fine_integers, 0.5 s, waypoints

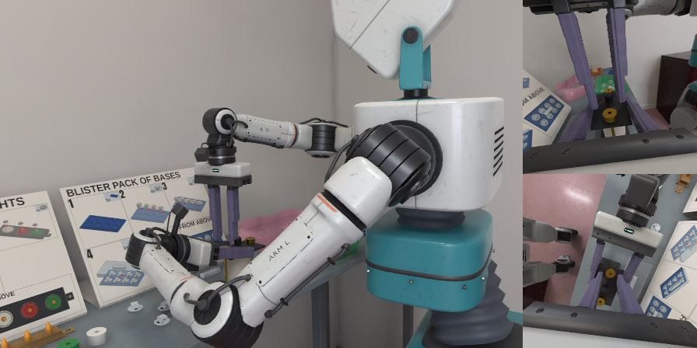R 485 46 153, 1 0 -100, 100 1 1, 34. L 479 14 107, -16 -95 -25, -99 17 0, 72. Base. Camera -132 840 439, 54 -83 -15, -84 -54 -4
48459,4632,15280,22075,22287,47,3409,47935,1357,10679,12497,-14886,9667,7159,0,0,0

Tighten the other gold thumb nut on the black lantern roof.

48112,1450,15780,8962,30123,-28,3409,47937,1367,10680,12572,-14926,9637,6164,-25,0,5
